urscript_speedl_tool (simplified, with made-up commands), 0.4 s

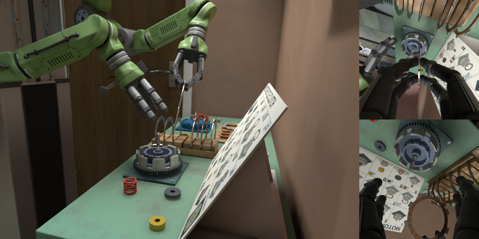R -70 142 694, 57 82 -3, -24 21 95, 126, tips 18 -74 146, 18 74 147, -18 74 147, -18 -74 147. L 17 70 763, -21 88 -42, 98 19 -8, 0, tips 18 6 146, 18 -7 146, -18 -6 146, -18 7 146. Base. Camera 306, 1 23 97, 100 -2 0

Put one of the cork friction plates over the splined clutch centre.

right: speedl(in_tool([-0.111, 0.033, -0.026, 0.19, -0.66, -0.23]), a=5)
right: rq_move(0)
right: set_thumb([0.000, 0.000, 0.000])
right: set_index([0.000, 0.000, 0.000])
right: set_middle([0.000, 0.000, 0.000])
right: set_ring([0.000, 0.000, 0.000])
left: speedl(in_tool([-0.002, 0.006, 0.005, 0.09, -0.15, -0.39]), a=5)
left: rq_move(255)
left: set_thumb([0.000, 0.000, 0.000])
left: set_index([0.000, 0.000, 0.000])
left: set_middle([0.000, 0.000, 0.000])
left: set_ring([0.000, 0.000, 0.000])
set_base([0.000, 0.000, 0.000])
